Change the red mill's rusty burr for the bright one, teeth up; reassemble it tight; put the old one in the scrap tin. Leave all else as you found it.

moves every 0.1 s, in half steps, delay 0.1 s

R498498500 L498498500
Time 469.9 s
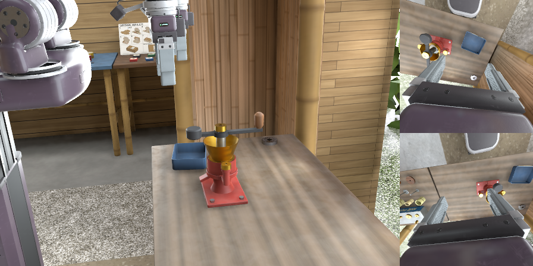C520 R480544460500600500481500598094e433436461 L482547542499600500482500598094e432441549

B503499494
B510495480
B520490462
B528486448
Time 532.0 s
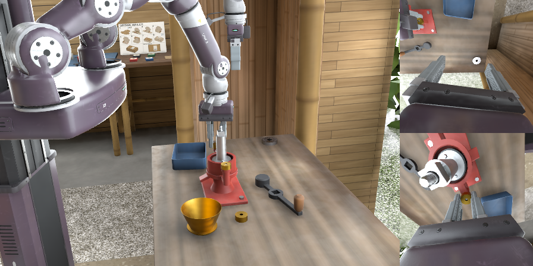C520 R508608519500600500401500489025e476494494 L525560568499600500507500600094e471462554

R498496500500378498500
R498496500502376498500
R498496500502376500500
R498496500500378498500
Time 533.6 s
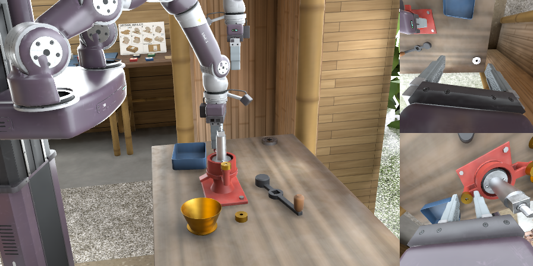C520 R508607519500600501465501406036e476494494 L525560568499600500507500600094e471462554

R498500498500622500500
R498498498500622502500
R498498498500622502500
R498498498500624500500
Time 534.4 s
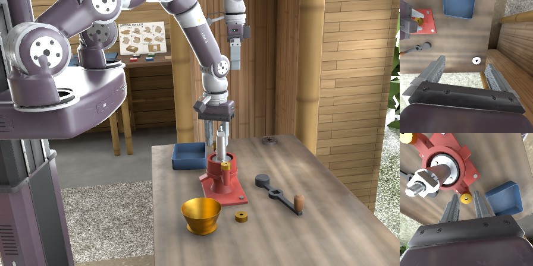C520 R508607519500600501411500545036e475494494 L525560568499600500507500600094e471462554

R498498498500622500500
R498498498500622500500
R498498498500622500500
R498498498500622502500
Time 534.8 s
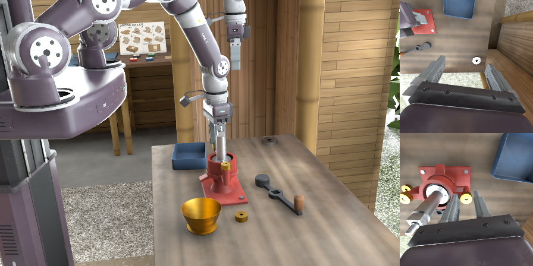C520 R508607519500600501480500598036e475494494 L525560568499600500507500600094e471462554

R498498498500622500500
R498498498500622500500
R498498500500622500500
R498498500500622500500
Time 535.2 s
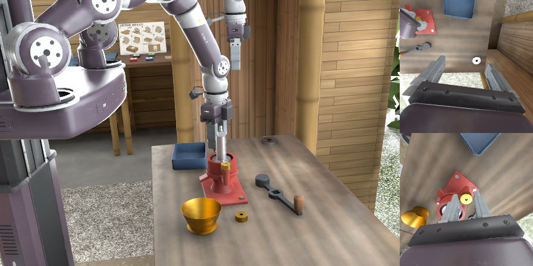C520 R508607519500600500572500569036e475494494 L525560568499600500507500600094e471462554

R498500498500622500500
R498498498500624500500
R498498498500606500485
R498498498502522500500
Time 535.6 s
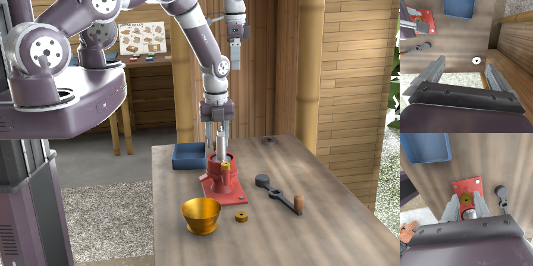C520 R508607519500600500600500499033e475495494 L525560568499600500507500600094e471462554

R498498498502434498500
R498498498500388498500
R498498498500378498494
R498498498500376500500
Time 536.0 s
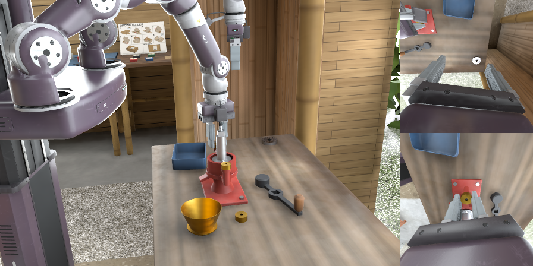C520 R508607519500600501585500553026e475494493 L525560568499600500507500600094e471462554

R498498498500376500500
R500498498500376498500
R500498498500378498500e506496504 Le502504500
R500498498500378498500
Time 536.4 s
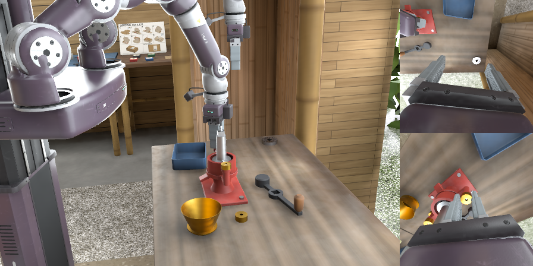C520 R508607519500600500511500599026e475494494 L525560568499600500507500600094e471462554

R500498500500378500500
R500498500500376500500
R500496500502378498500
R500496500502378498500
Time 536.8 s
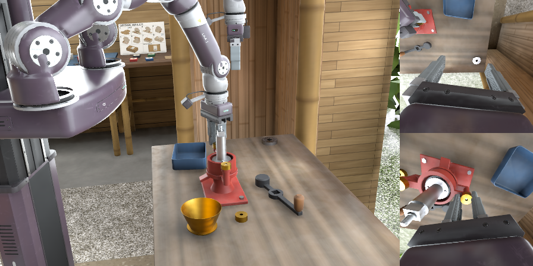C520 R508607519500600500429500571026e476494494 L525560568499600500507500600094e471462554

R498496500502378498500
R498496500500378500500
R498496500500378500500
R498496500500376498500
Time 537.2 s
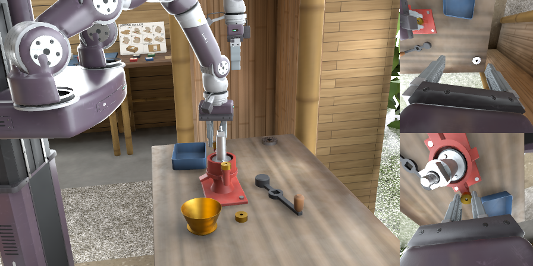C520 R508607519500600500401500489026e476494494 L525560568499600500507500600094e471462554

R498496500502376498500
R498496500502378500500
R498496500502378500500
R498496500502376498500
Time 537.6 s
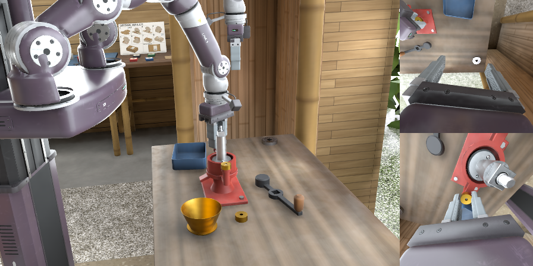C520 R508607519500600500447500415026e476494494 L525560568499600500507500600094e471462554

R498496500502376498500
R498496500502378498500
R498496500502386498500
R498496500502428500500
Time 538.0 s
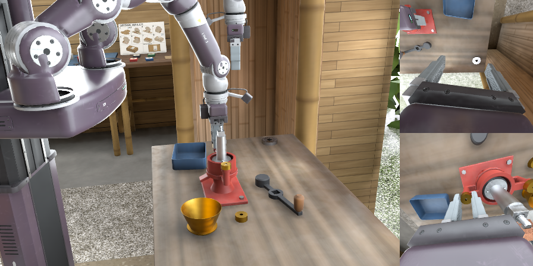C520 R508607519500600500522500402026e475494494 L525560568499600500507500600094e471462554

R498496498500472500500
hold
hold
R498496498502550500510
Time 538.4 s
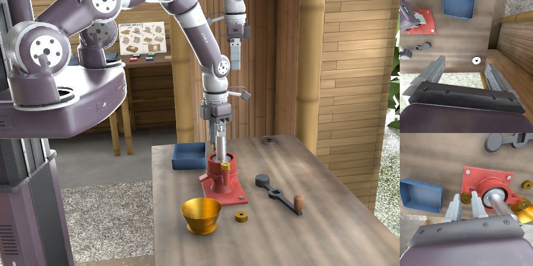C520 R508607519500600500543500410026e475494494 L525560568499600500507500600094e471462554

R498496498500600500500
R498496498500622500500
R496500498500624500500
R496500498500624500500
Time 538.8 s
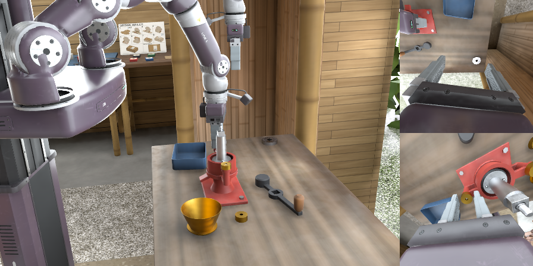C520 R508607519501600501476501403036e475494493 L525560568499600500507500600094e471462554

R498498498500622502500
R498498498500622502500
R498498498500622500500
R498498498500622500500
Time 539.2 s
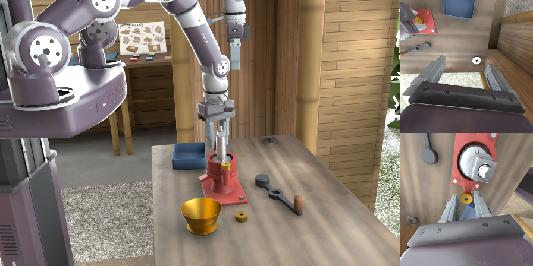C520 R508607519500600501405501469036e475494493 L525560568499600500507500600094e471462554

R498498498500622500500
R498500498500622502500
R498498500500622502500
R498498498500622500500
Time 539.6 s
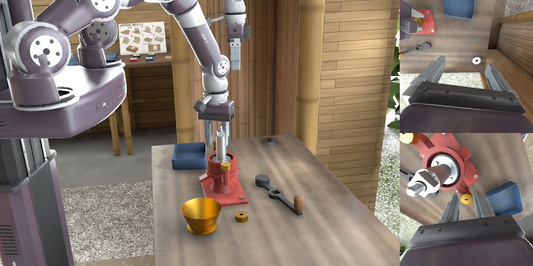C520 R508607519500600501411500545036e475494493 L525560568499600500507500600094e471462554

R498498498500622500500
R498500498500622500500
R498498498500624500500
R498498498500622500500
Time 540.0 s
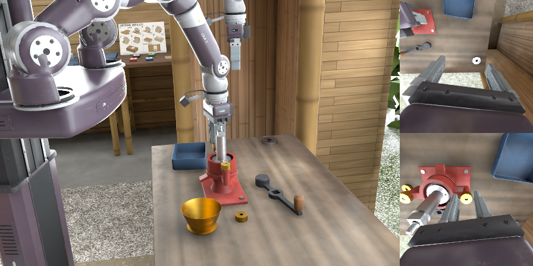C520 R508607519501600500491500600036e475494493 L525560568499600500507500600094e471462554

R498498498502622500500
R498500498502622500500
R498498498500624502500
R498498500500624502500
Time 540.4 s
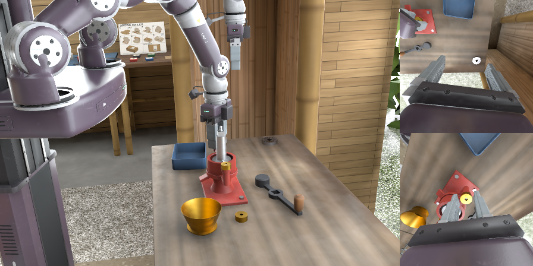C520 R508607519500600500572500569036e475495493 L525560568499600500507500600094e471462554

R498498500500622500500
R498498498500622500500
R498498498500606500485
R498498498500524500500
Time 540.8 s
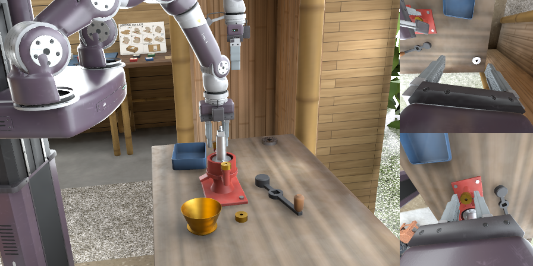C520 R508607519500600500600500491025e475495493 L525560568499600500507500600094e471462554

R498498498500432498500
R498498498500386498500
R498498498500378500496
R498498498502378500500
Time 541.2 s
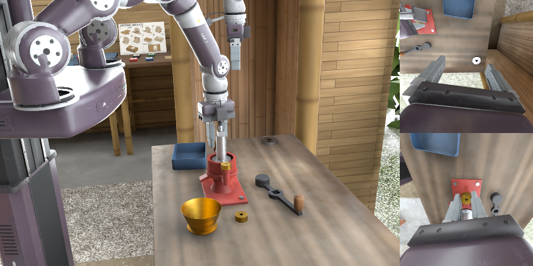C520 R508607519500600500585500553025e475495493 L525560568499600500507500600094e471462554

R498498498502376498500
R500498498500376498500
R500498498500376498500
R500498498500378500500
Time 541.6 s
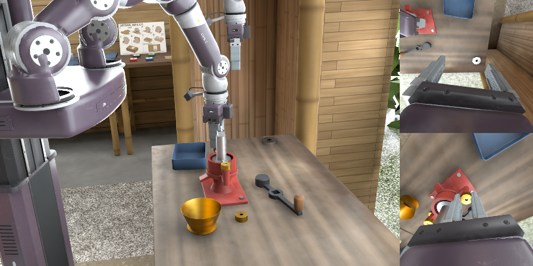C520 R508607519500600501510499599025e475495493 L525560568499600500507500600094e471462554

R500498500500378498500
R500498500500378498500
R500498500500378498500
R500498500502378498500e504496504 Le502502500
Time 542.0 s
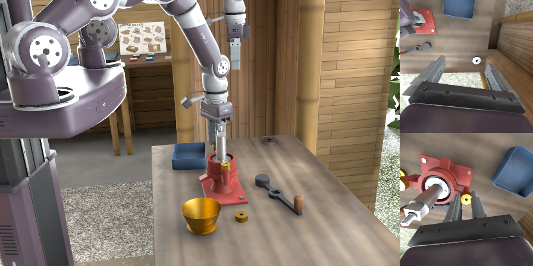C520 R508607519500600500430500571025e475495493 L525560568499600500507500600094e471462554

R500496500502376498500
R498496500500376498500
R498496500500378498500
R498496500500378498500
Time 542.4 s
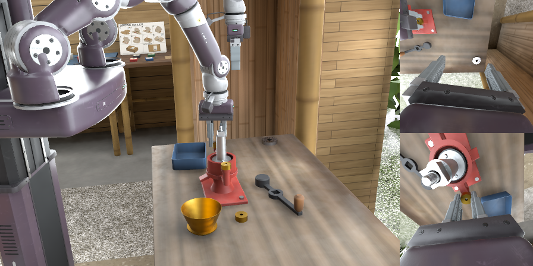C520 R508607519500600500401500489025e475494493 L525560568499600500507500600094e471462554

R498496500502378498500
R498496500502378498500
R498496500502378498500
R498496500500376498500
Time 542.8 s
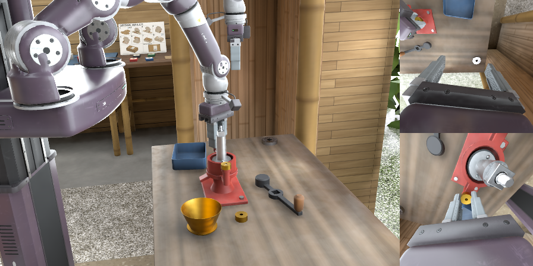C520 R508607519500600500437500422025e475494493 L525560568499600500507500600094e471462554

R498496500500376498500
R498496500502378500500
R498496500502386500500
R498496500502428500500
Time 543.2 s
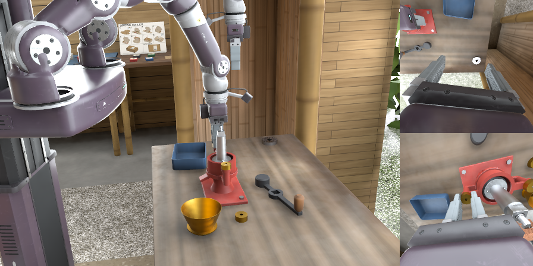C520 R508607519500600500531500405025e475494493 L525560568499600500507500600094e471462554

R498496498502472500500
hold
hold
R498496498500550500511
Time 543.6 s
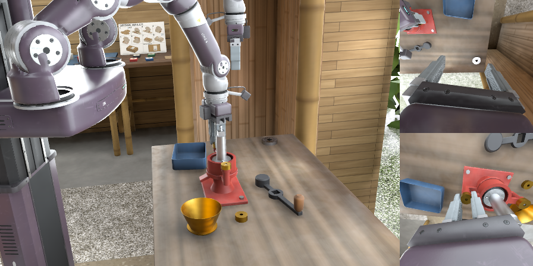C520 R508607519500600500543500410025e475494493 L525560568499600500507500600094e471462554

R498496498500600500500
R496498498500622500500
R496500498500622500500
R498500498500622500500
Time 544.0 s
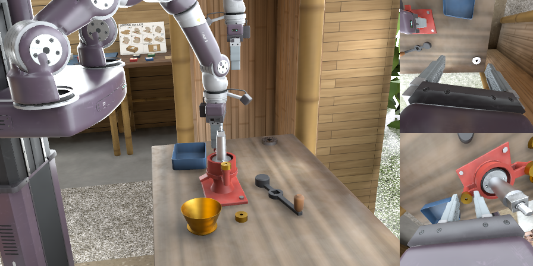C520 R508607519500600500465501406036e475494493 L525560568499600500507500600094e471462554

R498498498500622500500
R498498498500624500500
R498498500500622502500
R498498500500622502500
